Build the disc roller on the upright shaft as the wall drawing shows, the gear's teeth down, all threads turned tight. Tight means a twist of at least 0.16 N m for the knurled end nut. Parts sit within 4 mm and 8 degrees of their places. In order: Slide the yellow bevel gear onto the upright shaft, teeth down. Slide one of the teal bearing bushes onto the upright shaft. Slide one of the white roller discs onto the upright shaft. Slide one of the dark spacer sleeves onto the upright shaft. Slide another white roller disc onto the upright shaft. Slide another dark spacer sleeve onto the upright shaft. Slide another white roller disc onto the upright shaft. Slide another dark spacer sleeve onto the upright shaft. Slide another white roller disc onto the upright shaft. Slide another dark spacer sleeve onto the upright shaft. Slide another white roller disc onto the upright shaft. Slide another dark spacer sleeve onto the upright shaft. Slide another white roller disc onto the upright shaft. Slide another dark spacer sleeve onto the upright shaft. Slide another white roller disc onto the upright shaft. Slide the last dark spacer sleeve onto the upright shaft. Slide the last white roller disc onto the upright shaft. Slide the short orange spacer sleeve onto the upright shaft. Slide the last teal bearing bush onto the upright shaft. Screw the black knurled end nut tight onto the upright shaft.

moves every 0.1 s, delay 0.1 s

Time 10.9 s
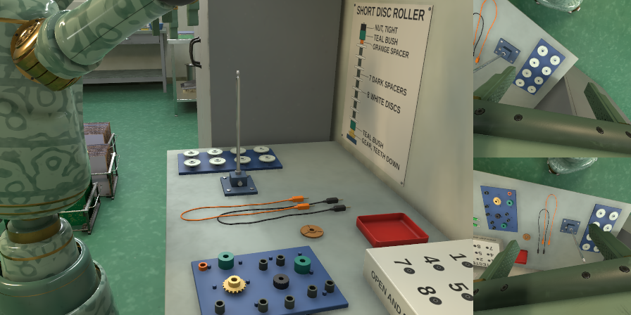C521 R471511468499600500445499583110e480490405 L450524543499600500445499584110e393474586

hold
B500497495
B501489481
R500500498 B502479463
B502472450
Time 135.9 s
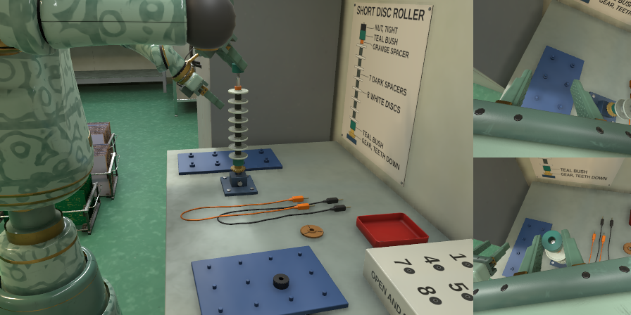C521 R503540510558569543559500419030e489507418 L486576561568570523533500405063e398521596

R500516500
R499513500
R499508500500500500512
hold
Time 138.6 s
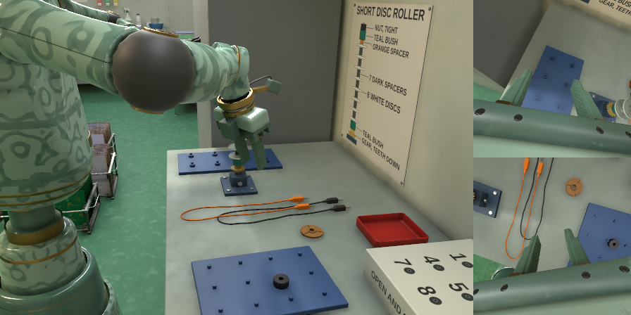C521 R510581445522595520566500425039e477518366 L486576561568570523533500405063e398521596

R512529452492498508500
R512529453492498508500
R511529454492498508500
R511528455493499507500
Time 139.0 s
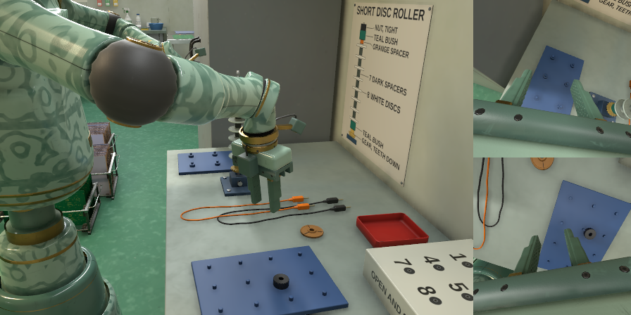C521 R516594424509599509569500427039e473520361 L486576561568570523533500405063e398521596

R509527459494499505500
R508526465496499503500
R506520475498499501500
R503512486499500500500
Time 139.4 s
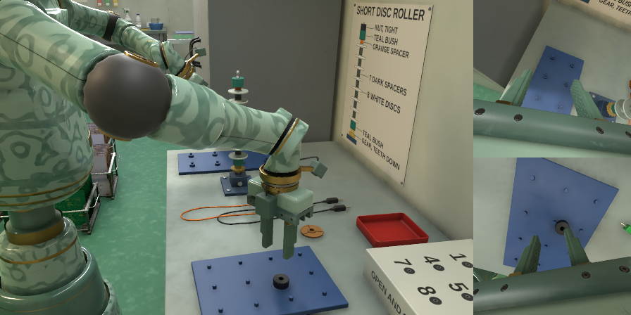C521 R520606406500600501570501428039e471524360 L486576561568570523533500405063e398521596

R501505494
hold
hold
hold
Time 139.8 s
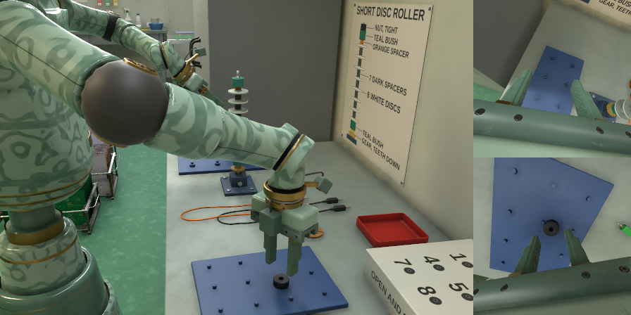C521 R521610402500600500570500428039e471525360 L486576561568570523533500405063e398521596

R500504501
R500509501500499500500
R499513501
R499516502
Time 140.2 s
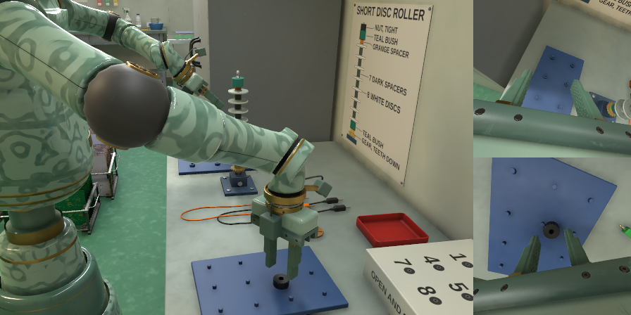C521 R521613402500600500570500429039e471526361 L486576561568570523533500405063e398521596

R500513501
R500509500
hold
hold
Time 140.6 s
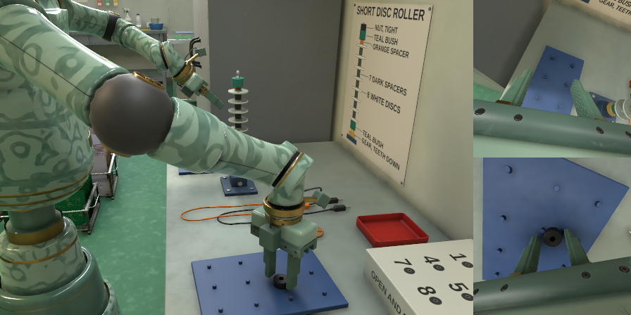C521 R521618403500600500570500429039e472529363 L486576561568570523533500405063e398521596

hold
R500500500500500500485
hold
hold
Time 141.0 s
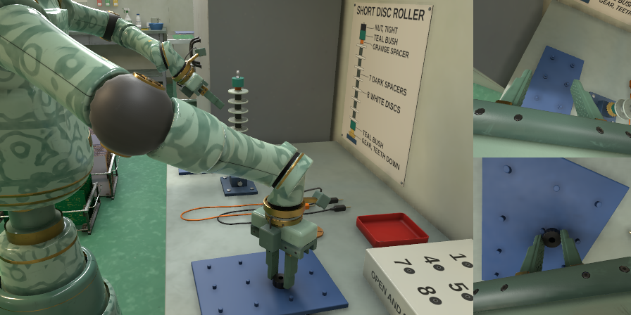C521 R521618403500600500570500429027e472529363 L486576561568570523533500405063e398521596

hold
R500499500500500500495
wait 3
R499497500
R499493500
R499485502500499500500
R499477507500498500500
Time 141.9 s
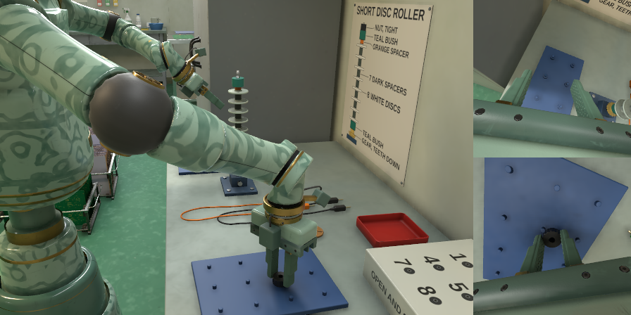C521 R521617403500600500570500429027e471529362 L486576561568570523533500405063e398521596

R497470516500496500500
R495467527500493500500
R494466535499491501500
R493468538499490501500e513488514
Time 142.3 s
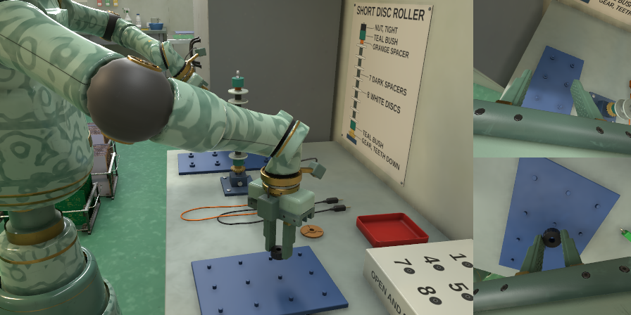C521 R520604410501600500575500434027e472524362 L486576561568570523533500405063e398521596

R493467540500490500500e514487516
R492467540500490500500e514488518
R492467540500490501500e514488521
R493467540500490501500e514487523
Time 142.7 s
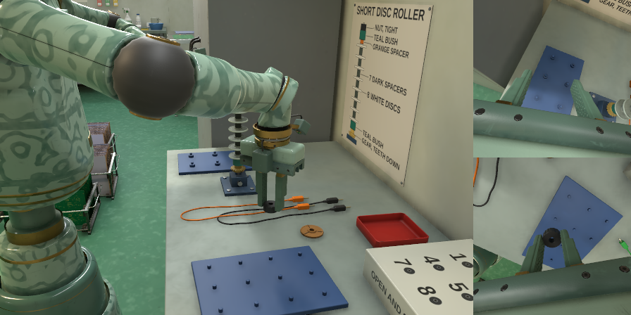C521 R517590427501600500584499446027e478519368 L486576561568570523533500405063e398521596

R493468540500490500500
R492468540500489500500
R492467540500489500500
R492467539500490500500
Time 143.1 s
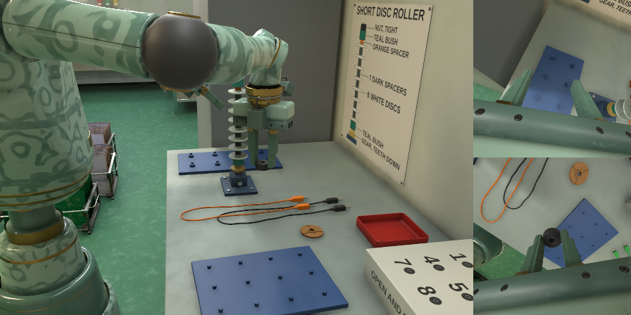C521 R513576445500600500592499461027e485513379 L486576561568570523533500405063e398521596

R493467539500490501500
R493468539501490501500
R492467540501490500500
R492467540500490499500
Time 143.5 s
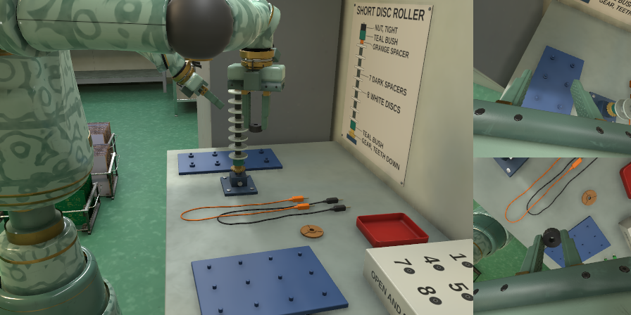C521 R510561462500600500597500476027e489506394 L486576561568570523533500405063e398521596

R492468539500490500500
R492468539500489500500
R492467540500489500500
R492467540500490500500
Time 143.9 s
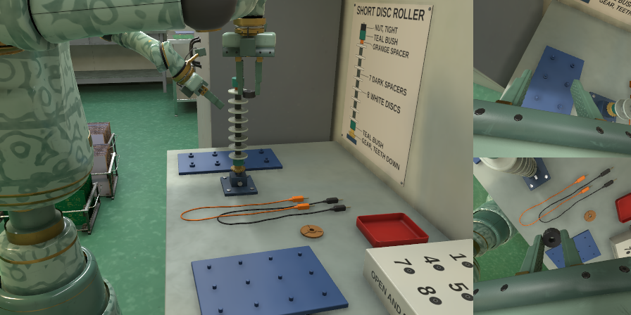C521 R507547479500600500600500492027e490498410 L486576561568570523533500405063e398521596

R493472538501489500500e491483538
R493479534501488500500
R494488531500488499500
R495499526500488499500e492510528
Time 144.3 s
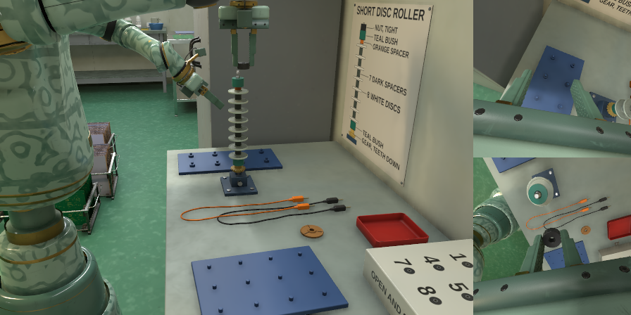C521 R504535496499600500600501509027e486491428 L486576561568570523533500405063e398521596

R496505519501491500500e495514519
R497506512501495500500e497510512
R499504505
R499502502
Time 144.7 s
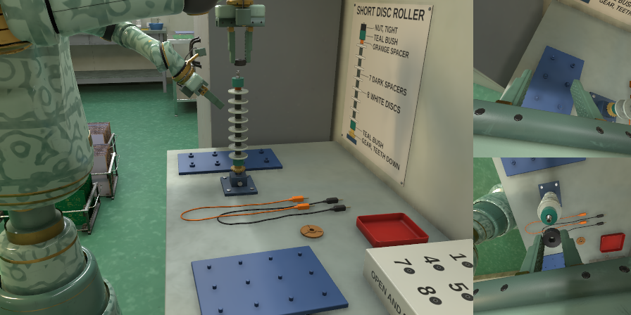C521 R502536505500600500598500522027e483494437 L486576561568570523533500405063e398521596

hold
hold
hold
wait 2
R499500502
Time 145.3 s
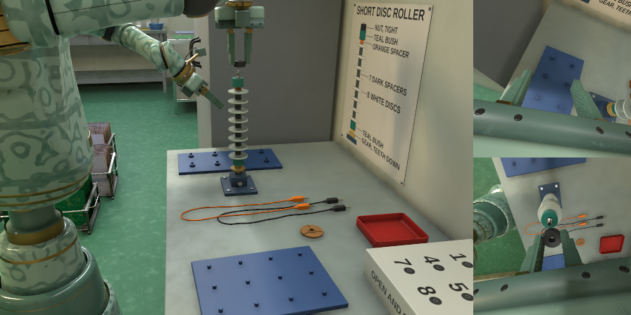C521 R502536506500600500597500522027e483495438 L486576561568570523533500405063e398521596

R499501504
R498501505
R498501505
R498501504
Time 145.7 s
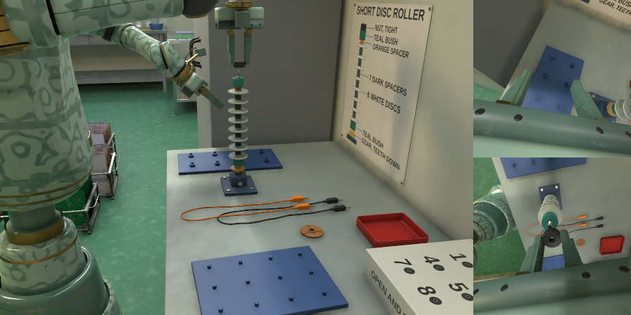C521 R502537507500600500597500522027e482495439 L486576561568570523533500405063e398521596

R498501504
R498502504
R498503503
R499504501
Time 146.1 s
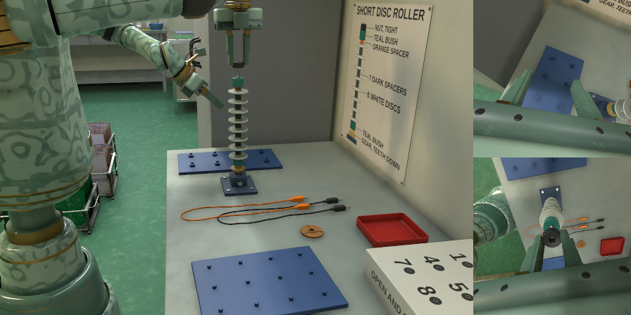C521 R501538509500600500597500522027e481496441 L486576561568570523533500405063e398521596

R499505500
R499505500
R500505500
R500505500
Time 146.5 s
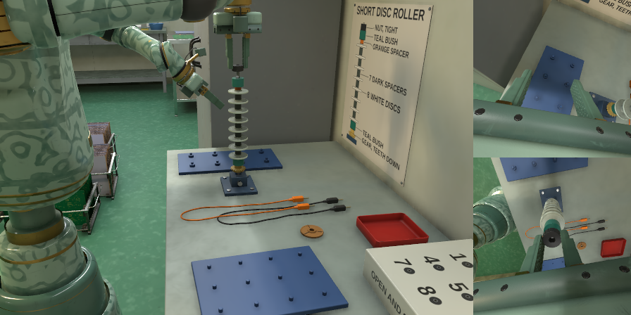C521 R501540510500600500597500522027e481497442 L486576561568570523533500405063e398521596

R500499500
hold
R499497500
hold
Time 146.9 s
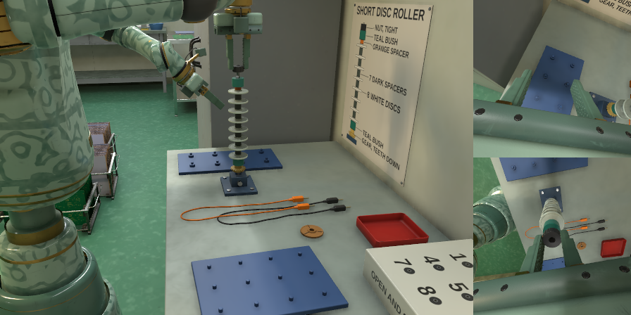C521 R501540510500600500597500522027e481497442 L486576561568570523533500405063e398521596

hold
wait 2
R500501499
R500502499
R499503500
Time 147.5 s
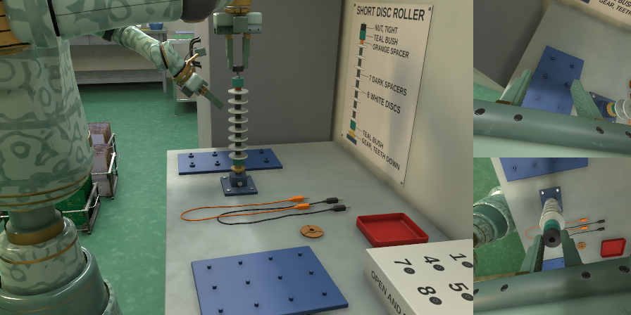C521 R501540510500600500597500522027e481497442 L486576561568570523533500405063e398521596

R499502500
R499502500
R500503500
R500503500
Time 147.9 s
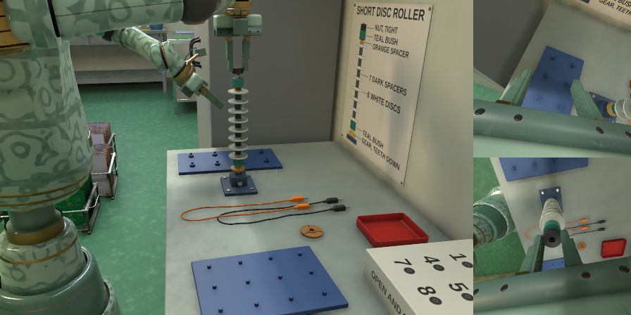C521 R501541510500600500597500522027e482498442 L486576561568570523533500405063e398521596

R499503500
R499503500
R499503500
hold
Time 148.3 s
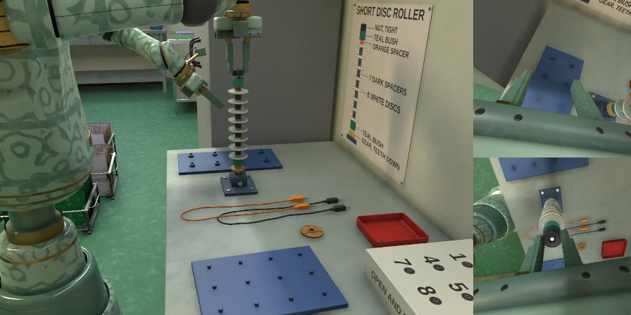C521 R501542510500600500597500522027e482499441 L486576561568570523533500405063e398521596

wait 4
R498503500
R498503501
R499502501
R500502501
R500503501
hold
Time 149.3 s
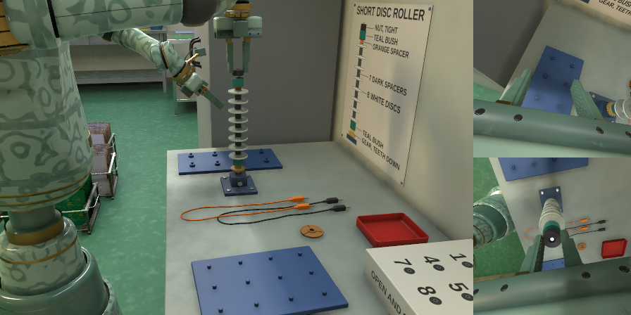C521 R501542510500600500597500522027e482499442 L486576561568570523533500405063e398521596

R500503500
R501503499
hold
R500503499
R499503498
hold
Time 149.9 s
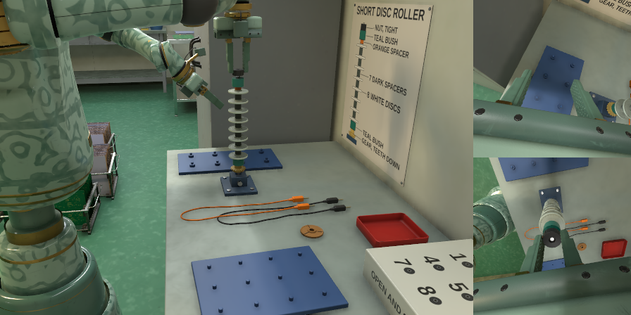C521 R501542510500600500597500522027e482499441 L486576561568570523533500405063e398521596

hold
R498503499
R497503499
hold
R497502500
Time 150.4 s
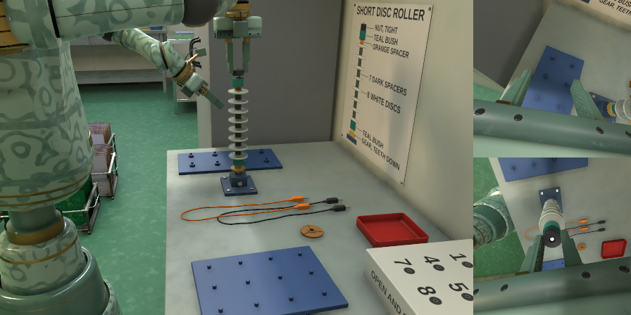C521 R501542510500600501597499522027e482499441 L486576561568570523533500405063e398521596

hold
R496503501
R497503502
R498503502
R498502503
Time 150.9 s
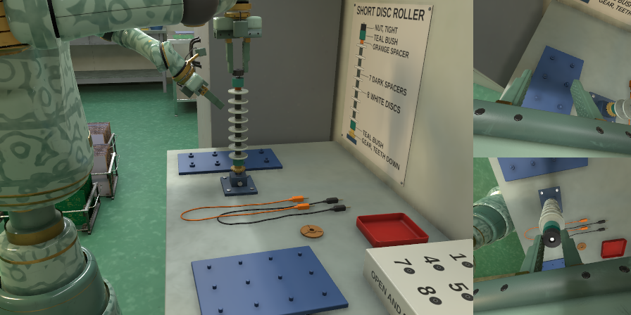C521 R501542510501600500598499522027e482499441 L486576561568570523533500405063e398521596

R498503503
R499503503
R501503503
hold
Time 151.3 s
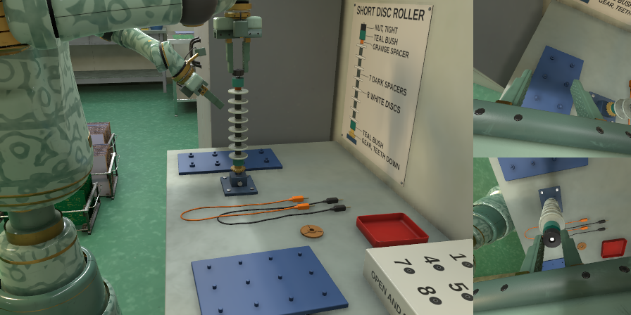C521 R501542510500600500598500522027e481499442 L486576560568570523533500405063e398521596

hold
R501503502
R501503501
R500503499
R500503498
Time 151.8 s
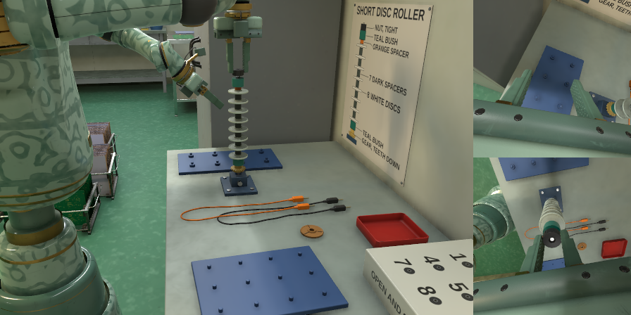C521 R501542510500600500597500522027e481499442 L486576561568570523533500405063e398521596

R499503497
hold
hold
R499503498
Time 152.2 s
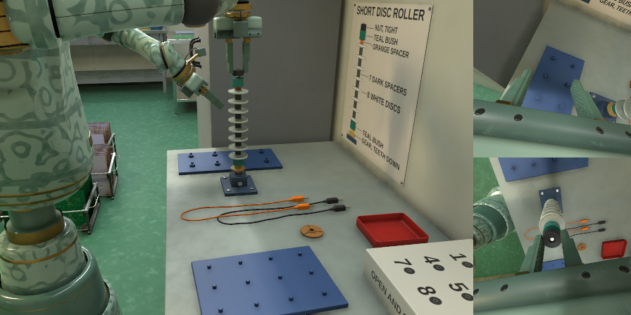C521 R501542510500600501597500522027e482499441 L486576561568570523533500405063e397521596

R500503497
R499503496
hold
R498503495
R499499498500500500500
hold
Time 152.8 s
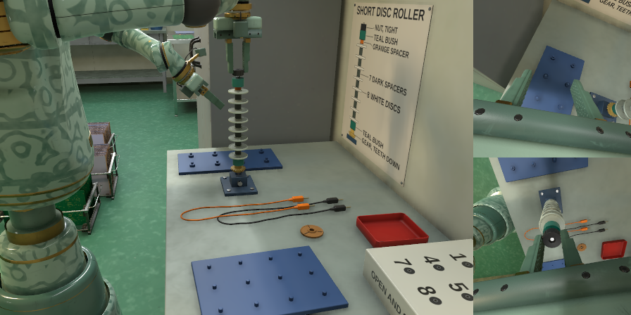C521 R501542510500600501597499522027e482499440 L486577561568570523533500405063e398521596

hold
hold
hold
R499500498500506500500
R499500498500522500500
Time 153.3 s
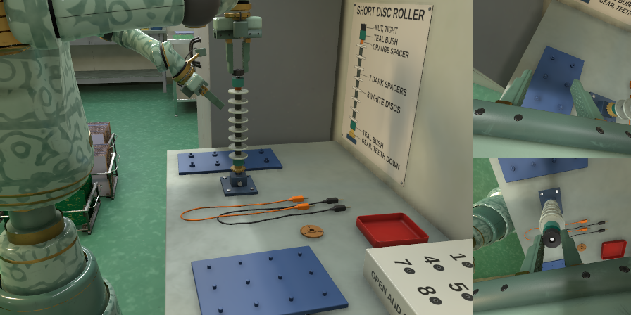C521 R501542510500600502597499522027e482499440 L486576561568570523533500405063e398521596

R500501498500537500500
R500502498500547500500
R500502498500553500500
R500502498501554500500
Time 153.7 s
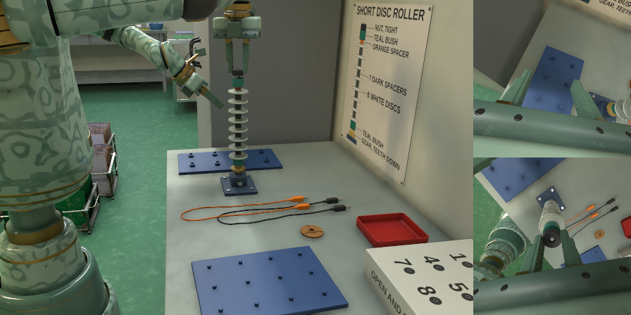C521 R501542510501600501596500473027e482496440 L486576561568570523533500405063e398521596

R500502498501555500500
R500502498500555500500
R500502498500554500500
R500501498500555500500
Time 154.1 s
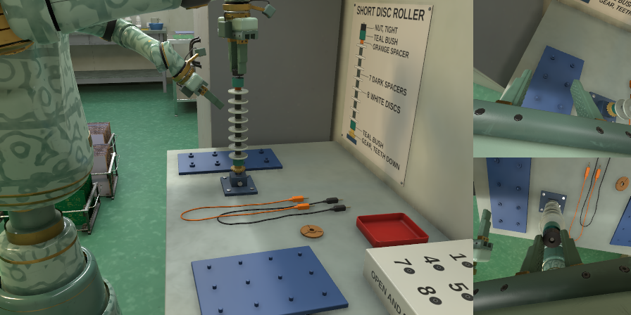C521 R501542510501600502545501411027e482491440 L486576561568570523533500405063e398521596

R500502498500555501500
R500501498500555500500
R501501498500555500500
R501501498500555500500
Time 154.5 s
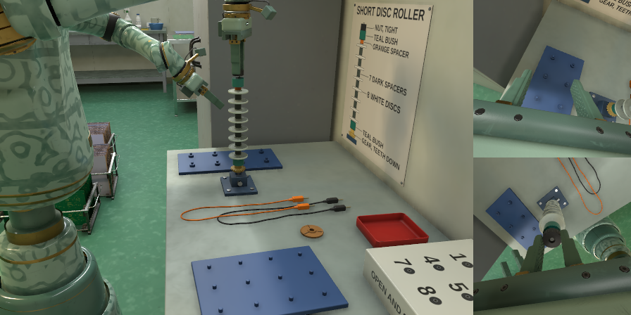C521 R501543510500600502465502406027e480486440 L486576561568570523533500405063e398521596

R501502498501555500500
R501502497501555500500
R501501497500555500500
R501501497500555500500
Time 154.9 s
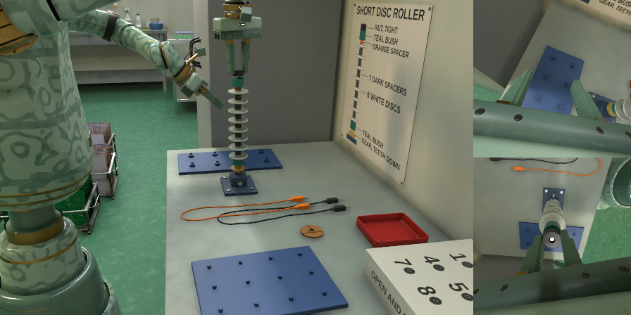C521 R501543510500600502407501464027e478481441 L486576561568570523533500405063e398521596

R501502498500556500500
R501502498500555499500
R501502498500554499500
R501502498500554500500
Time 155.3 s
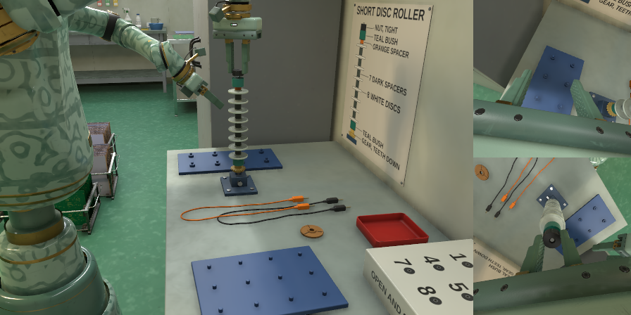C521 R501543510500600502411499545026e475477443 L486576561568570523533500405063e398521596

R501501498500556500500
R501502498500555500500
R502502497501555500500
R502502497501555499500
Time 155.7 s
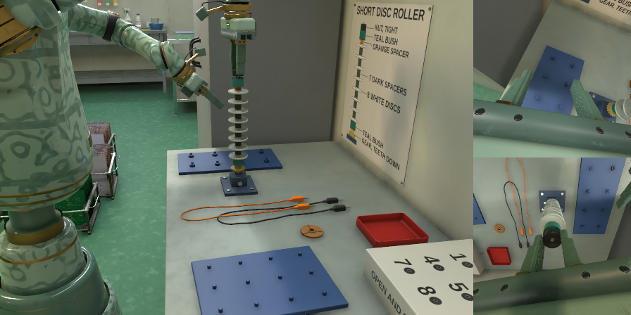C521 R501543510500600501472499596026e472473445 L486576561568570523533500405063e398521596

R502501497500556500500
R502502497500556500500
R502502497500555499500
R502501497500555499500
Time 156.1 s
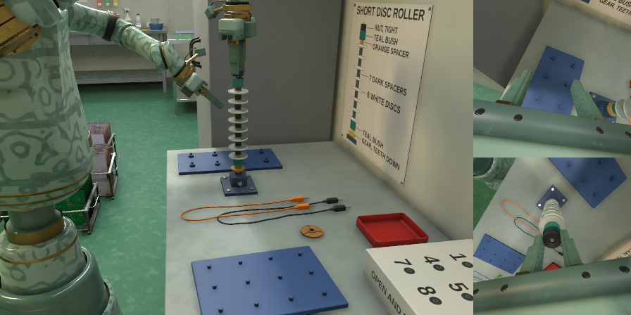C521 R501543510500600502553499585026e471471446 L486576561568570523533500405063e398521596

R502501497501550499500
R501501497501540499500
R502502496501526499500
R502502496500512499500
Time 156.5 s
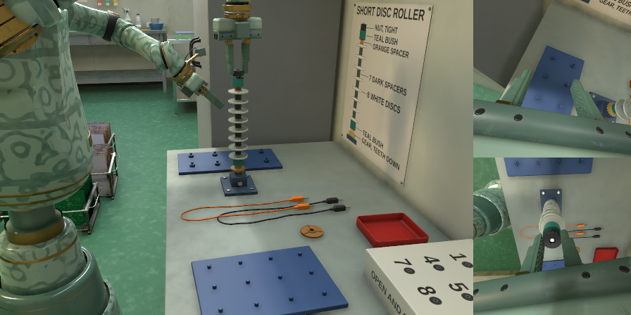C521 R501543510500600502596500529026e470471446 L486576561568570523533500405063e398521596

hold
hold
R500500499500500500500
hold
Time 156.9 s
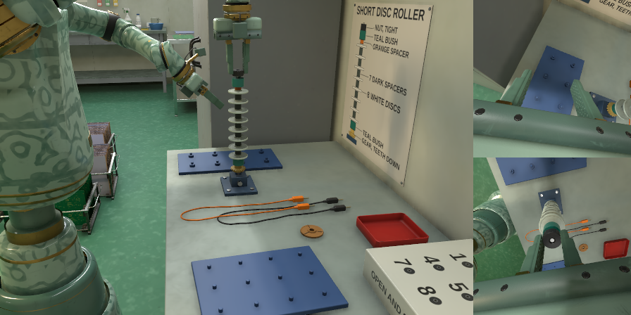C521 R501543510500600503598499519026e470471446 L486576561568570523533500405063e398521596

hold
hold
R499499500
hold
hold
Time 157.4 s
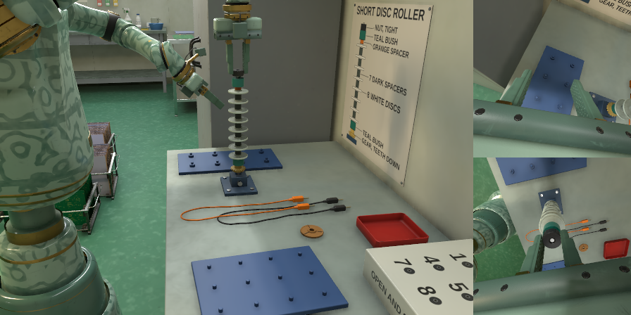C521 R501543510500600502598500519026e471471446 L486576561568570523533500405063e398521596

hold
R499499500500500500511
hold
hold
R500500499
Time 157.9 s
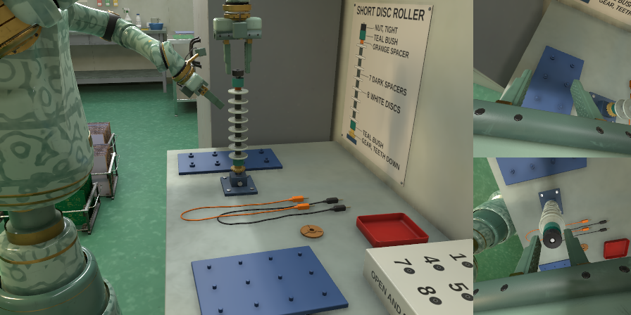C521 R501543510500600502598500519037e471471446 L486576561568570523533500405063e398521596

R500500499500498500500
R500501498499486500500e508509496
R501502498498470500500e515519490
R502502498499459500500
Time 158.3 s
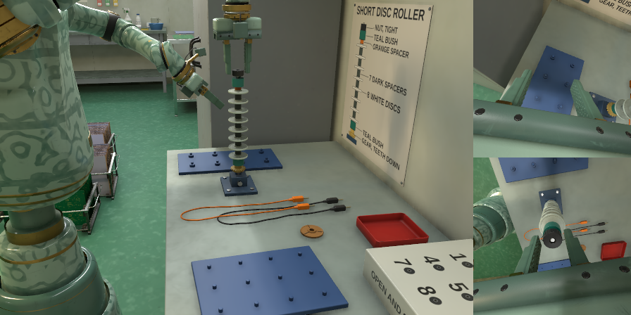C521 R501543510500600502596500528037e472472445 L486576561568570523533500405063e398521596

R501500499500453500500
R499500500499450500500
R499500500499450499500
R499500500499450500500
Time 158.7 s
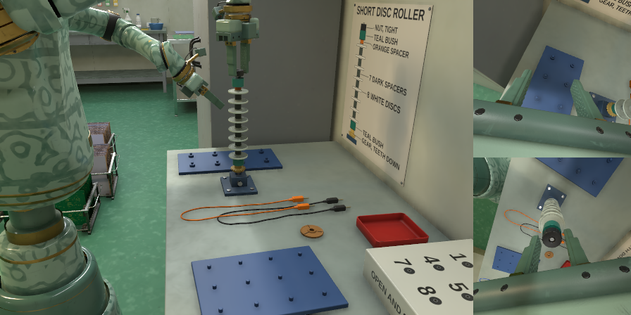C521 R501543510500600501556499583037e477480442 L486576561568570523533500405063e398521596

R499500499499449500500
R499500499500450500500
R499500500499449500500
R499500500499449500500
